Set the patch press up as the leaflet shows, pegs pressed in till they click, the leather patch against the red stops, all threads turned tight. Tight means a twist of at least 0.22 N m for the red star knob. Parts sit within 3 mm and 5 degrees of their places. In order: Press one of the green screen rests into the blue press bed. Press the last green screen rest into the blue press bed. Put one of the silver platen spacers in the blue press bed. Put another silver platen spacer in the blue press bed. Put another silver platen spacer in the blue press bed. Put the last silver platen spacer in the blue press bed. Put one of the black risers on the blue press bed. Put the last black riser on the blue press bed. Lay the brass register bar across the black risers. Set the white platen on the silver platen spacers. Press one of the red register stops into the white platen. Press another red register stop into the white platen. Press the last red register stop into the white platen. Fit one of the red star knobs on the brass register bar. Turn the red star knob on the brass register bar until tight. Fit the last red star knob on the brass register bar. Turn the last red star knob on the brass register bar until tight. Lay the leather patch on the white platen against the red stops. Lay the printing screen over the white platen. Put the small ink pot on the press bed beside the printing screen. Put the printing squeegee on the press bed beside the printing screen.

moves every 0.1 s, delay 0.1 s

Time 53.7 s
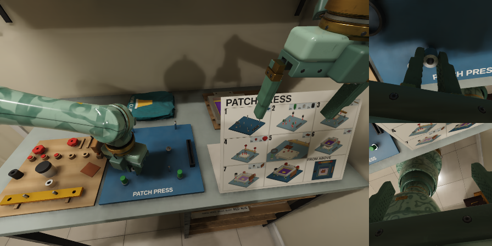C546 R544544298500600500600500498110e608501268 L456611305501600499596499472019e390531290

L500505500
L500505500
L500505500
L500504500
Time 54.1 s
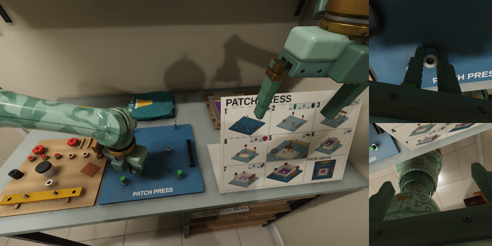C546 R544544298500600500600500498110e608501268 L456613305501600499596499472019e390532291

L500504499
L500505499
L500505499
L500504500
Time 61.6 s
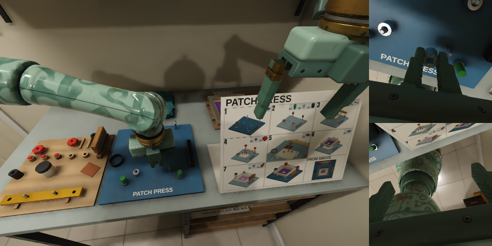C546 R544544298500600500600500498110e608501268 L479604307500600498597501524019e412526301

L512503502
hold
hold
hold
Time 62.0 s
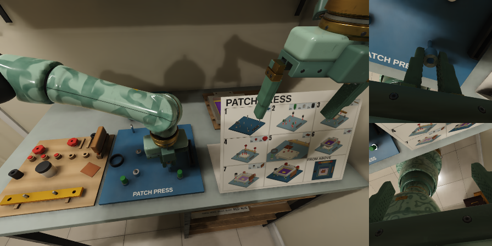C546 R544544298500600500600500498110e608501268 L484605308500600499597500524019e415526302

L499501500
L499503500
L500505499
L500505499
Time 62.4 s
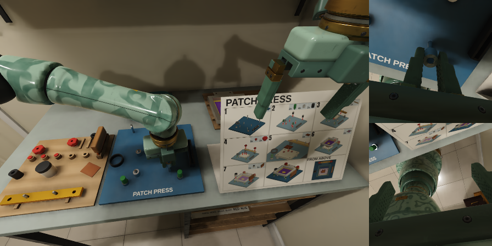C546 R544544298500600500600500498110e608501268 L484606308501600499597500524019e415527302

L500505499
L500505499
L500505499
L500504500
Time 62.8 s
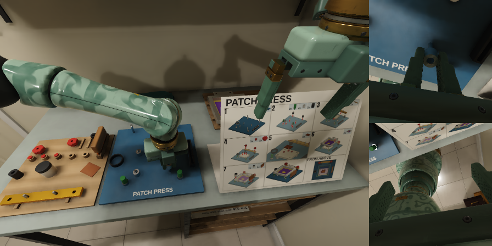C546 R544544298500600500600500498110e608501268 L484609308500600499597500524019e416529302

L500504500
L500505500
L500505499
L500505499
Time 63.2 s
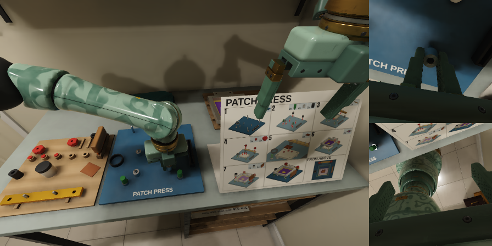C546 R544544298500600500600500498110e608501268 L484611308500600499597500524019e416530302

L500505499
L500505500
L499505500
L499504499
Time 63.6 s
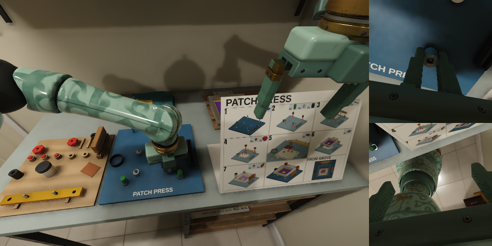C546 R544544298500600500600500498110e608501268 L484614308501600499597500524019e416532303

L500504499
L500505500
L500505500
L500503499
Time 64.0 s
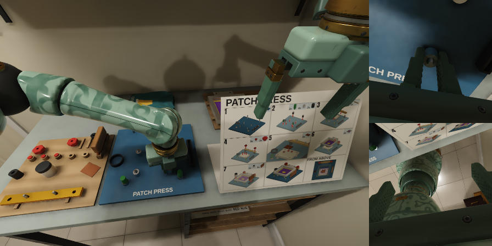C546 R544544298500600500600500498110e608501268 L484616308500600499597500524019e416533303

L500501499
hold
hold
L500501499500500500510
L500501499500500500509
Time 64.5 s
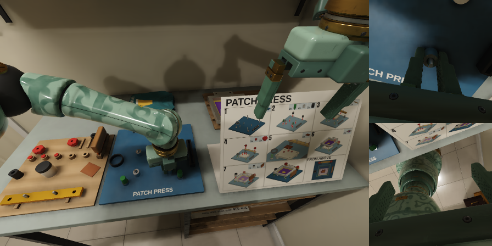C546 R544544298500600500600500498110e608501268 L484616308500600499597500524019e416534303

hold
L500499500
L500490500
L500473500
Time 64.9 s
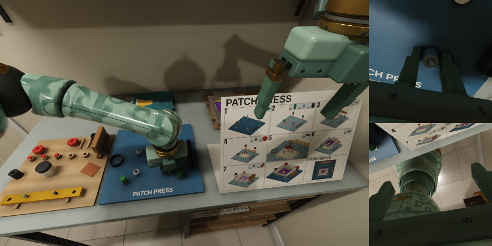C546 R544544298500600500600500498110e608501268 L484616308500600499597500524028e416533303

L492466500
L475473499500501500500
L459484498499502500500
L449493498499504500500
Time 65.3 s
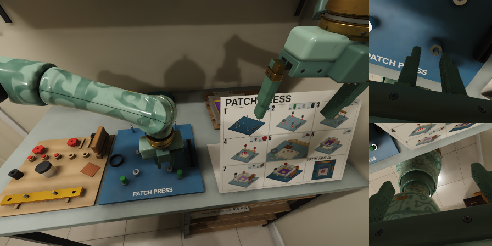C546 R544544298500600500600500498110e608501268 L476604308501600500597499523028e405525298

L446497498500506500506
L445499498500506501500
L444500498500506501500
L445501498500505501500
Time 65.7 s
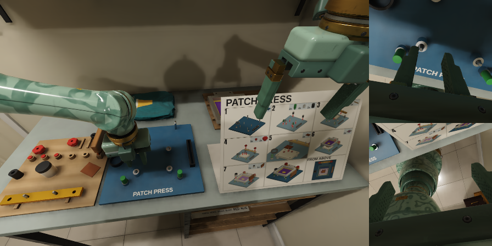C546 R544544298500600500600500498110e608501268 L454603307501600499599499515034e384527285

L444501498500505501500
L444500498500505501500
L444500498500505501500
L445500498499505501500
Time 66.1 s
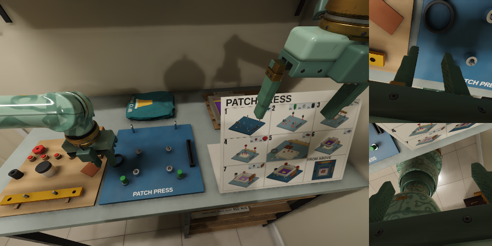C546 R544544298500600500600500498110e608501268 L430603307501600500600499508034e368531267

L445501498499504501500
L444501498500504501500
L444500498500505501500
L444500498500505501500
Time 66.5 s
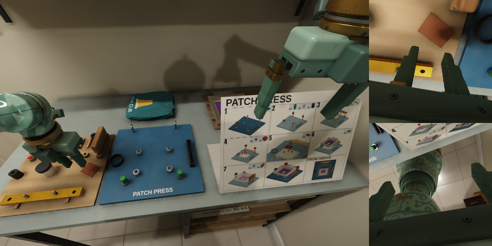C546 R544544298500600500600500498110e608501268 L406603307502600500600498501034e360536249

L444501498500505501500
L444501497500505501500
L444501497499505501500
L445502498499506501500
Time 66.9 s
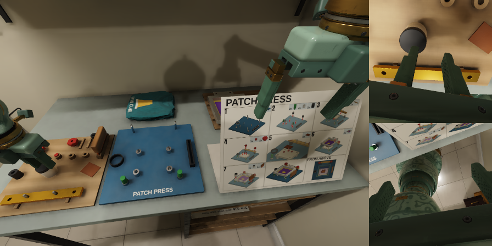C546 R544544298500600500600500498110e608501268 L383603306502600500600498493034e357539237

L447504498500506501500
L452507498500504501500
L462509498500502501500
L475512499
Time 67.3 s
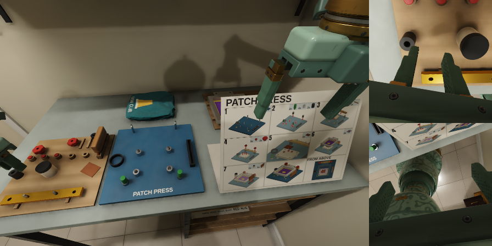C546 R544544298500600500600500498110e609501268 L362606306502600500599498486034e357540234

L487512500
L495506500
hold
hold
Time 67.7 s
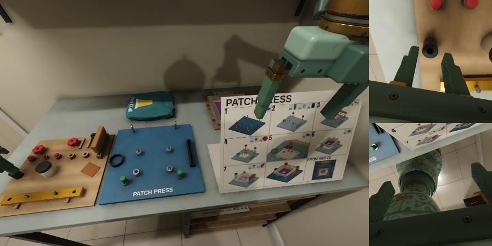C546 R544544298500600500600500498110e608501268 L357609306501600500599499485034e357540234

hold
L500507501
L501513502501501500500
L501513501
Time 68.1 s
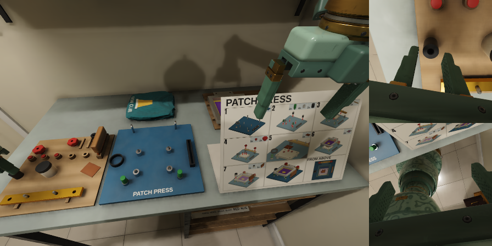C546 R544544298500600500600500498110e608501268 L357611306501600500599499485034e357540235

L500510500
L500507500
L500504500
L500502500
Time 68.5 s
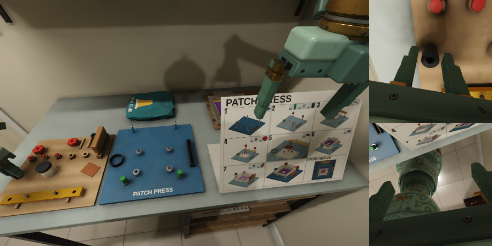C546 R544544298500600500600500498110e608501268 L357616307501600501599499485034e357541236

hold
hold
L500499499500500500484
hold
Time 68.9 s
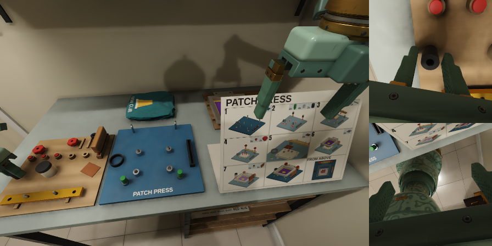C546 R544544298500600500600500498110e608501268 L357616307501600501599499485033e357541236

hold
hold
L500498500500500500494
L500487500
L501473500
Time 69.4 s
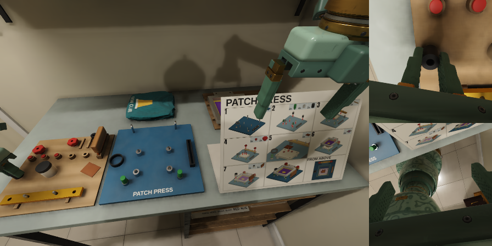C546 R544544298500600500600500498110e608501268 L357614306501600501599499485023e357541235

L504461502500499500500
L509456505
L523462513
L537473520
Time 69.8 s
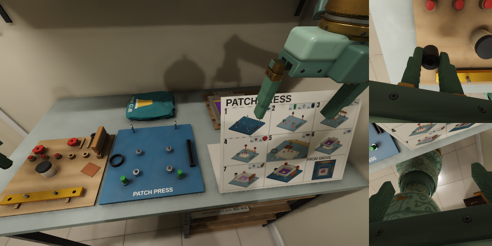C546 R544544298500600500600500498110e608501268 L362597309501600501599499485023e357539236

L545484525e504489531
L547491526e506487534
L547495526e510487537
L547498526
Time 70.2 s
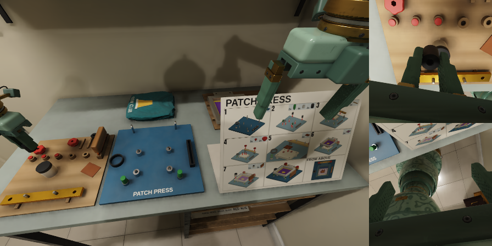C546 R544544298500600500600500498110e608501268 L381592320501600500599499485023e360534250

L548499526
L548500525
L548500526
L548500526
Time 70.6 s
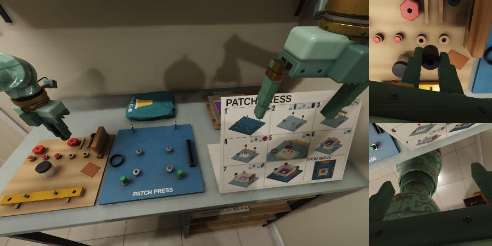C546 R544544298500600500600500498110e608501268 L402592331501600499599499485023e368530267

L548499526500500500500
L547499526e532492538
L547500526e534493535
L546500525e536496533
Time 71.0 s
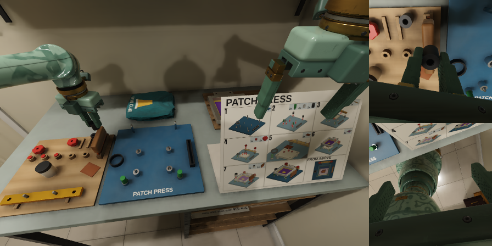C546 R544543297500600500600500498110e608501268 L423592342500600499599500486023e382527283

L544500523
L539501521
L529503516
L519504511
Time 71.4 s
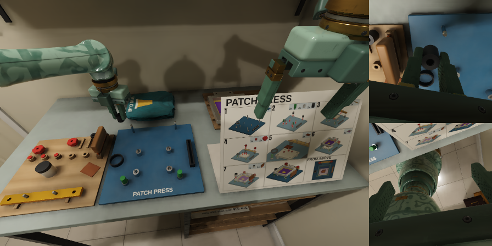C546 R544543297500600500600500498110e608501268 L440593351500600499599499486023e396527294

L509503505
hold
hold
hold
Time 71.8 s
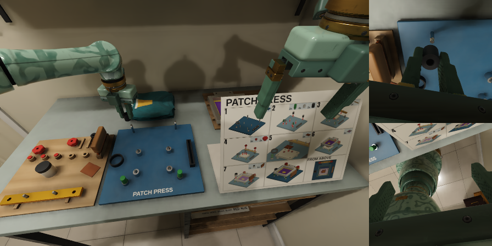C546 R544543297500600500600500498110e608501268 L442594352501600499599499486023e398528295

L500500500
L500502500
L501504500
L501505500
L501505500
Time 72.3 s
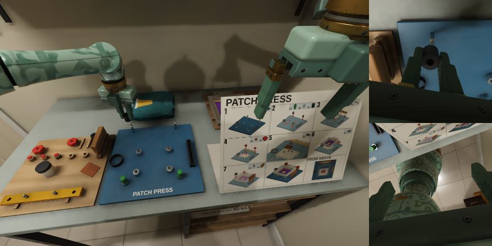C546 R544543297500600500600500498110e608501268 L443596352501600499599499485023e399529296

L500505500
L500505500
L500505500
L501504500
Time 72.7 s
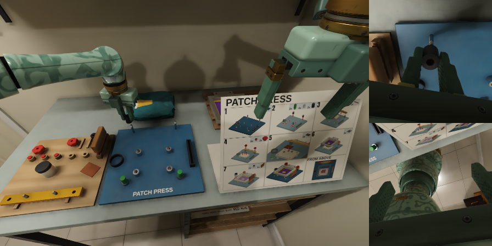C546 R544543297500600500600500498110e608501268 L443598353501600499599499485023e399530296

L501504500501500500500
L501505500
L500505500
L500505500
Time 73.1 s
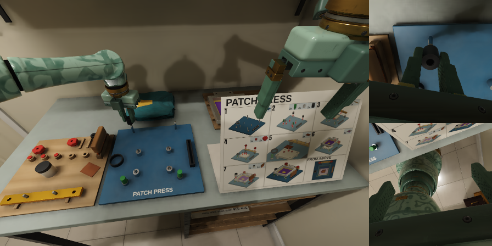C546 R544543297500600500600500498110e608501268 L443600353501600500599499486023e399531296

L500505500
L500505499
L500505499
L500505499
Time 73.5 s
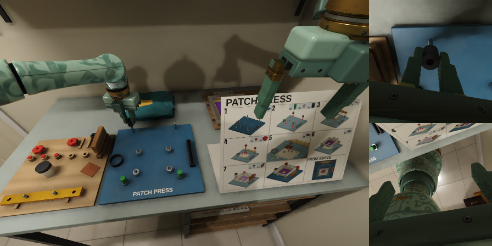C546 R544543297500600500600500498110e608501268 L443603353501600500599499486023e399533296

L500505500
L500505500
L500505499
L500504499
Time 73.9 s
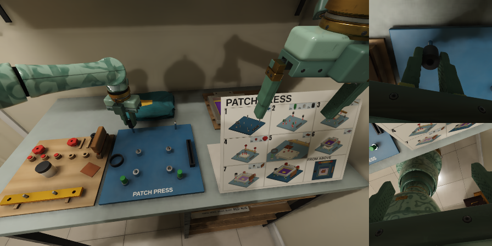C546 R544543297500600500600500498110e608501268 L443605353501600500599499486023e400534297

L500504499
L500505500
L500505500
L500505499
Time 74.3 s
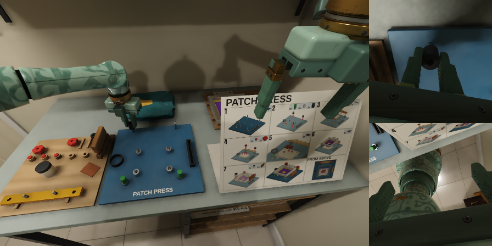C546 R544543297500600500600500498110e608501268 L443608353501600500599499486023e400535297

L500505499
L500505499
L500505500
L500505500
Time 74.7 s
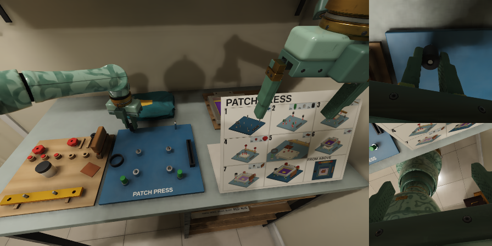C546 R544543297500600500600500498110e608501268 L443610353501600500599499486023e400537297

L500504499
L500504499
L500505499
L500505500
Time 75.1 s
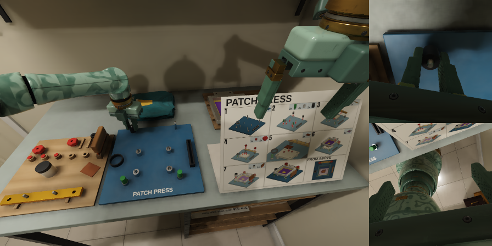C546 R544543297500600500600500498110e608501268 L443612353501600500599499486023e400538297

L500504500
L500503499
hold
hold
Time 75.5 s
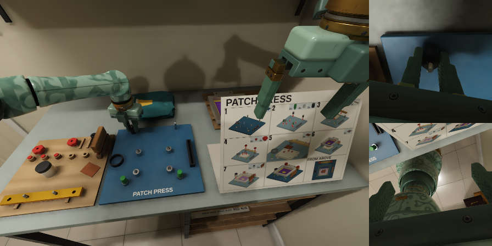C546 R544543297500600500600500498110e608501268 L443614353501600500599499486023e400539297

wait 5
L501500499500500500510
hold
hold
hold
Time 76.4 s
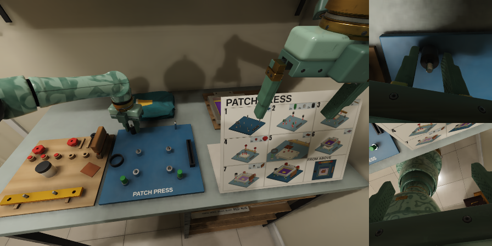C546 R544543297500600500600500498110e608501268 L443614353501600500599499486033e400539297

L500495499
L500486500
L500477500
L500470499e498481498
